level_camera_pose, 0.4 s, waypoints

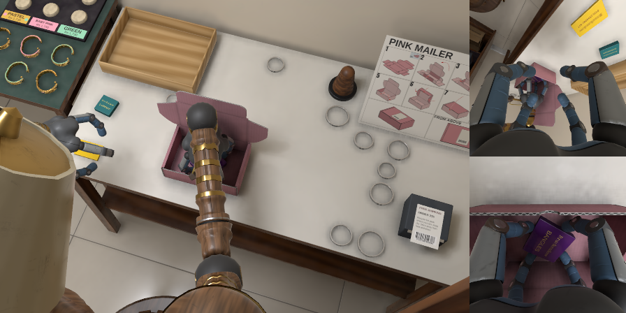R -98 1478 644, 0 100 0, -48 0 88, 83, tips 0 -51 179, 51 0 179, 0 52 179, -52 0 179. L -395 1308 610, 49 85 20, -83 39 39, 74, tips 0 47 179, 46 0 179, 0 -46 179, -46 0 179. Base. Camera 2301, -1 91 41, 100 1 0
R476869411500600500452500588083t500500500i500500500m500500500r500500500 L401827402549585520417539539074t500500500i500500500m500500500r500500500 B500500500

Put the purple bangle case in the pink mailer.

R475855410500600500451500587093t500494500i504500500m500505500r496500500 L398836425530594516411521542083t500504500i505500500m500495500r495500500
